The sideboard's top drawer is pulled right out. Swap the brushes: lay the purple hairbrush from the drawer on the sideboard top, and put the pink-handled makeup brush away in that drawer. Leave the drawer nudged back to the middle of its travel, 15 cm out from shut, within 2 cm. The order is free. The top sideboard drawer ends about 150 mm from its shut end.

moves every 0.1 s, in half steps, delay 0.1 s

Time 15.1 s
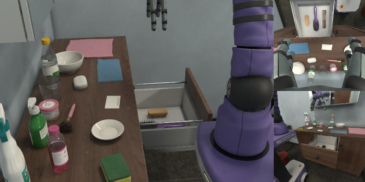C531 R517589524500600500508500400126t518426647i518574647m482574647r482426647e569518460

hold
R504510502t500506500i500494500m500494500r500506500
R507526504t500512500i500489500m500489500r500511500
R516548509i500489500m500489500r500511500
R522572514t500509499i500489499m500489499r500511499
R527590517t500506500i500489500m500489500r500511500
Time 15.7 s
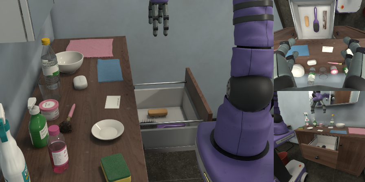C531 R520600526500600500508500400107t518439647i518561647m482561647r482439647e570519462

R529598518t500505500i500489500m500489500r500511500
R530600516t500506500i500488500m500488500r500512500
R530600516t500507500i500489500m500489500r500511500
R527600517t500508500i500489500m500489500r500511500
R525600516t500508500i500489500m500489500r500511500
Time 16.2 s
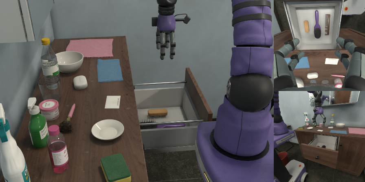C531 R528628530500600500508500400080t518449647i518544647m482544647r482456647e572525473

R523602512t500508500i500495500m500495500r500505500e511536551
R521600512t500509500i500495500m500495500r500505500
R517598511t500509500i500497500m500497500r500503500
R512598507t500499500
R511596506t500509499i500482497m500482497r500518497
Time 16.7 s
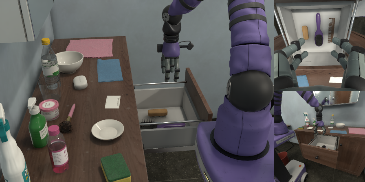C531 R533656534500600500508500400060t518460647i518537647m482537647r482463647e573537487

R509594505t500503500i500499500m500499500r500501500
R507590504t500509499i500491498m500491498r500509498
R504586502t500500501i500508501m500508501r500492501
R502582501t500499500
R502580501
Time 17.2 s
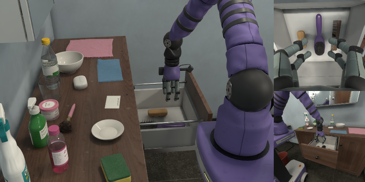C531 R534681534500600500508500400052t518465647i518533646m482533646r482467646e568551499

R500576500t500499500
R500572500
R500562500
R501548498
R500528500
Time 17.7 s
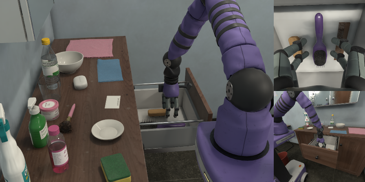C531 R534699534500600500508500400056t518464647i518535647m482535647r482464647e563564506

R500510500
hold
hold
R500502500t500501500i500499500m500499500r500501500
R500516500t500505500i500495500m500495500r500505500
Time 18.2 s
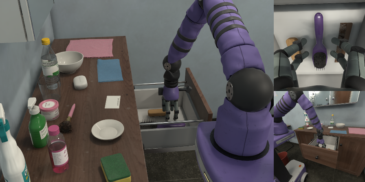C531 R534701534500600500508500400055t518464647i518535647m482535647r482465647e562565506

R500530500
R500540500t500505500i500495500m500495500r500505500
R500542500t500505499i500493499m500493499r500507499
R499540502t500502500i500499500m500499500r500502500
R500534500t500505499i500493499m500493499r500507499
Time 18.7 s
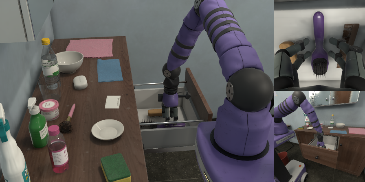C531 R534711534500600500508500400041t518471646i518528646m482528646r482472646e559573509

R500528500t500501500i500499500m500499500r500501500
R500522500t500504500i500496500m500496500r500504500
R500512500t500504501i500496501m500496501r500504501
R500504500
Rt500505500i500496500m500496500r500504500
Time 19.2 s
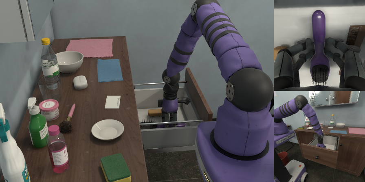C531 R534716534500600500508500400031t518476647i518523647m482523647r482477647e558578510

Rt500506500i500495500m500495500r500505500
R500498500t500506500i500494500m500494500r500506500
Rt500505500
Rt500500499i500500499m500499500r500506500
Rt500506497i500491497m500492497r500507497
R500498500t500513495i500482493m500484493r500516493
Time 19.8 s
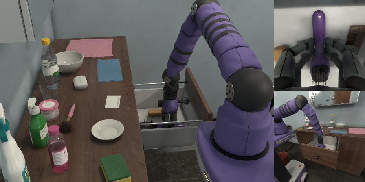C531 R534716534500600500508500400025t518480647i518521647m482520647r482482647e558578510

R500486500t500518493i500474489m500475489r500523489
R500468500
R502444501m500477490
R504426500
R507412499
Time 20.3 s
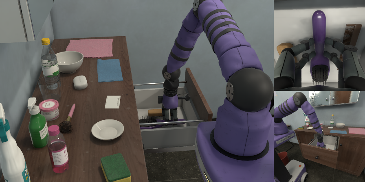C531 R534707535500600500508500400021t518482646i518519647m482517646r482484646e561568508

R511404501
R511402501
R509404500
R507404499
R506402501
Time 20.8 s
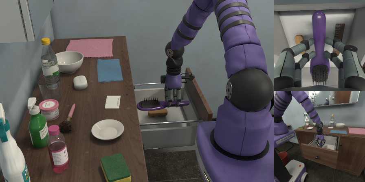C531 R537681535500600501508500400021t518482646i518519647m482517646r482484646e570549497

R504402500
R500404500
R500410500
R500420500
R500440500
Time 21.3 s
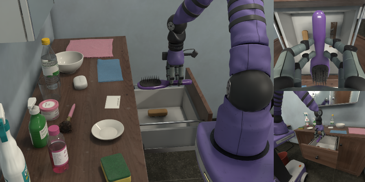C531 R538655535500600500508500400021t518482646i518519647m482517646r482484646e576535485

R499460502
R499480502
hold
hold
hold
R486500492500508500500
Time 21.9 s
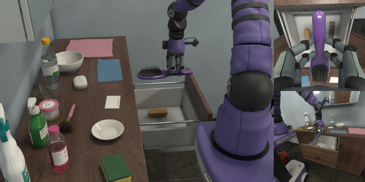C531 R537647535500600500508500400021t518482646i518519647m482517646r482484646e577533483

R470500484500518500500
R447500471500530500500
R429500459500540500500
R417500452500546500500
R412498452500548500500
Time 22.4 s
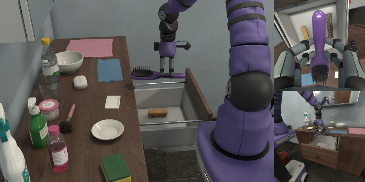C531 R524648527500600500482500402021t518482646i518519647m482517646r482484646e565531480

R410500451499550502500
R409500450499550502500
R409500450500550500500
R410500448502550501500
R411500449502550501500
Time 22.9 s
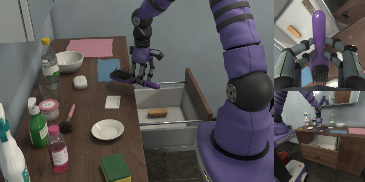C531 R499648514500600500438500421021t518482646i518519647m482517646r482484646e547531475

R410498451499552502500
R409500450499552502500
R409500450500550500500
R410500448500550500500
R413502450500548500500
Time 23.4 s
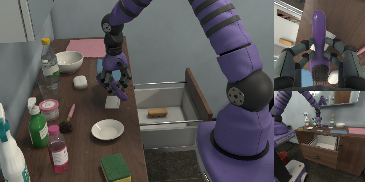C531 R473648500500600500409500460021t518482646i518519647m482517646r482484646e529534467

R425514459502542501500e446526482
R439530466502534501500
R463542480501522503500
R484544491
R499536497499502502500
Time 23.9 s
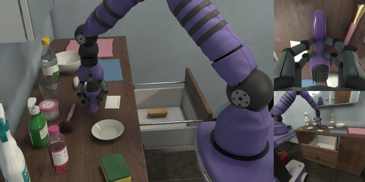C531 R457656491500600500401500490021t518482646i518519647m482517646r482484646e517542465

R501526498500502500500t500512495i500481492m500483493r500517493
R500514500t500504499i500493498m500494498r500506498
Rt500499500i500501500m500501500r500499500
R502500501t500499500m500501500r500499500
Rt500498500i500502500m500502500r500498500
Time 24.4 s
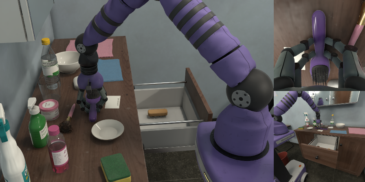C531 R457660490500600500400500491025t518480647i518521647m482520646r482482647e515543466

Rt500498500i500502500m500502500r500498500
Rt500494500i500505500m500506500r500493500
Rt500492500i500508500m500509500r500491500
Rt500494500i500506500m500507500r500492500
R500500500
R500498500t500499500
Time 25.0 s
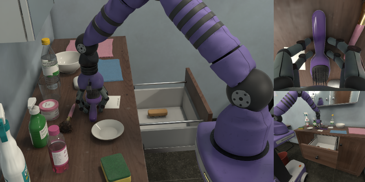C531 R457661491500600500400500491041t518472647i518529647m482528647r482473647e515543466

R500488500
R500474500
R500456500500498500500
R495444497499500502500
R481450489499504511500
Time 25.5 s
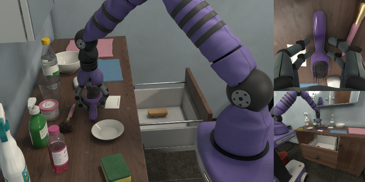C531 R457653490500600500400500490042t518471647i518529647m482528647r482472647e518539464

R465462481498506520500
R454478472496510528500
R448490469497512530500
R456496476500510525500
R470498484500506516500
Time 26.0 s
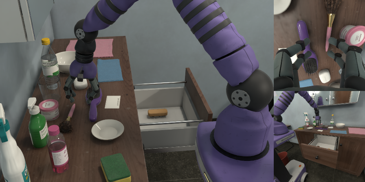C531 R445646484478598500402478499042t518471647i518529647m482528647r482472647e522535461

R487498491500504509500
hold
hold
hold
R496514500t500503500i500497500m500497500r500503500
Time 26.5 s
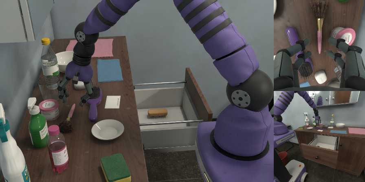C531 R442646483473596500404473501042t518471647i518529647m482528647r482472647e522535461

R491530500t500502499i500497499
R486540501t500506499i500491498m500492498r500508498
R487540502t500503500i500496500m500497500r500503500
R487536502t500504500i500495499m500495499r500505499
R490532501t500500501i500500501m500500501r500500501
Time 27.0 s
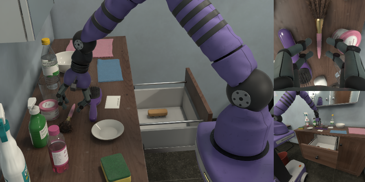C531 R439655483473596500404473501030t518476646i518523646m482523646r482477646e516541463

R491526500t500504501i500496501m500497501r500504501
R493520501t500504500i500497501m500497501
R497512501t500506500i500495500m500496500r500504500
R500504500t500506500i500494500m500495500r500506500
Rm500495500r500505500
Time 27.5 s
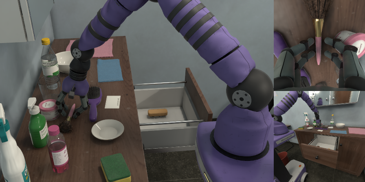C531 R438660483473596500404473501020t518482646i518519647m482519647r482481647e513544464

Rt500505500i500495500m500495500r500505500
Rt500505500i500494500m500495500r500505500
Rt500505500i500494500m500495500r500505500
Rt500499500i500499499m500495500r500505500
Rm500499500r500506500
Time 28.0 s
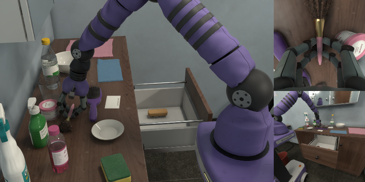C531 R438660483473596500404473501010t518488647i518514648m482513647r482488647e513544464

Rt500506497i500491496m500494497r500506497
Rt500511496i500485494m500488494r500512494
Rt500514495i500479492m500482492r500517491
R503490499
R507478499500502500500i500481492
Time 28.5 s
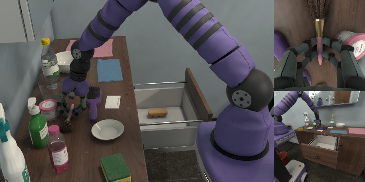C531 R438660483473596500404473501008t518489647i518513647m482512646r482491646e514544464

R510466499m500486494r500512495
R512458500t500513494i500481491m500488494
R513450500
R516446500
R514456499
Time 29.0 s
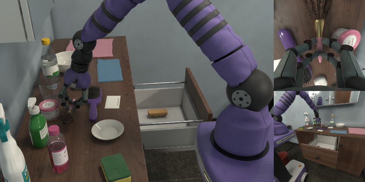C531 R441649483473596501404473502008t518488647i518513647m482509645r482492646e520536461

R509470500
R502484501
R500494500
hold
hold
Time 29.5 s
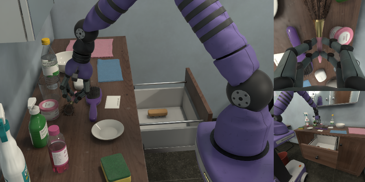C531 R442644483473596501404473502008t518489647i518513647m482509645r482492646e523534460

R516500509500496500500
R532500520499488497500t500514494i500480491m500489495r500511495
R554498534499480497500
R573500547502472496500
R585500553503468495500
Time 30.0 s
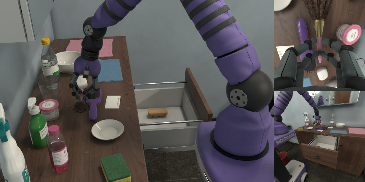C531 R454644490475597498404475488008t518489647i518513647m482509645r482492646e530532466

R588500555503466495500
R590498556503464495500
R592498557503464495500e562498536
R590500556503466495500e560500533
R590500556503466495500e555502528
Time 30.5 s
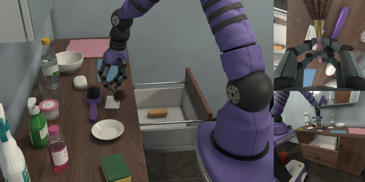C531 R479644505481598493412480456008t518489647i518513647m482509645r482492646e547531475

R590500556505464496500t500514493i500479490m500490496r500510496
R592500557505464496500
R590500556505466496500
R588502555506464497500
R588514555506462497500
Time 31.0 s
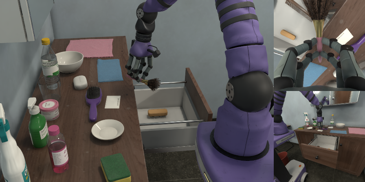C531 R504644521487599492432485428008t518489647i518513647m482509646r482492646e562532481

R587528554506460497500
R576548548508456498500
R565568540510452499500
R546586528510454499500
R530598516507458499500
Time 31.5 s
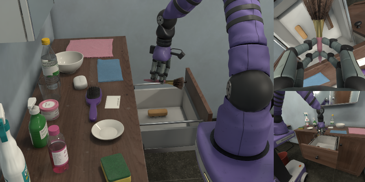C531 R524660533491599495468493406008t518489647i518513647m482509646r482492646e572541491

R514604508507460499500
R504604502509464500500
R498604499508466502500t500514493i500479489m500490496r500509496
R500604500506470501500
R500600500504478500500
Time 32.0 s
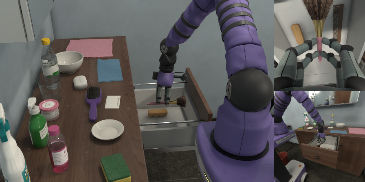C531 R526689534491600498502498400008t518489646i518512647m482509646r482493646e569559504

R501592498504488502500
R500578500502496501500
R500564500
R500552500t500515493m500492497
R503542499
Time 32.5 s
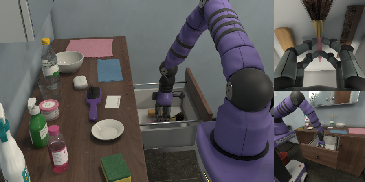C531 R526710534491600498507499400008t518489646i518512647m482509646r482493646e564575510

R500532500
R500524500t500511495i500483493m500494498r500506498
R500514500t500504498i500494498m500498499r500502499
R500506500t500499500i500501500m500501500r500499500
Rt500499500i500501500m500502500r500498500
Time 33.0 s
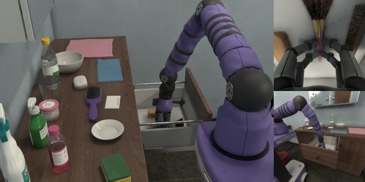C531 R526716534491600499507499400009t518488647i518513647m482509646r482492646e562579511

Rt500498500i500502500m500503500r500497500
Rt500498500i500502500m500503500r500497500
Rt500494500i500505500m500508501r500492501
Rt500490500i500510500m500512501r500487501
Ri500508500
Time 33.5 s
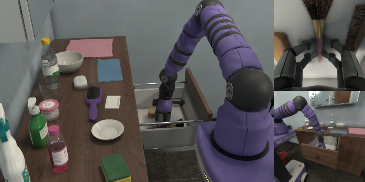C531 R526716534491600499507499400021t518482647i518519647m482516646r482485646e562579511

Rt500495500m500507500r500492500
Rr500496500
R500494500
R500480500m500501500
R503458499t500496500i500503499m500504500r500496500
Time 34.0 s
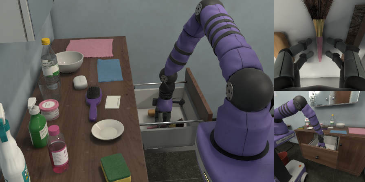C531 R526714534491600499507499400031t518477647i518524647m482523646r482477646e562578511

R506430501t500491500i500509499m500510500r500491500
R511410501501498503500t500486500i500514500m500514500r500486500
R518400501500498504500t500483500i500517500m500518500r500482500
R524396502500500504500t500484500i500517500m500517500r500482500
R527396501499500506500t500489500
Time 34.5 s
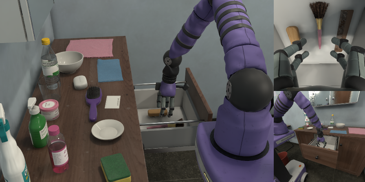C531 R529690534488599500508501400067t518458647i518541647m482541647r482459647e573559504

R533398502
R547404505497500505500
R561414509499500506500
R580432512499500506500
R593452514499498506500
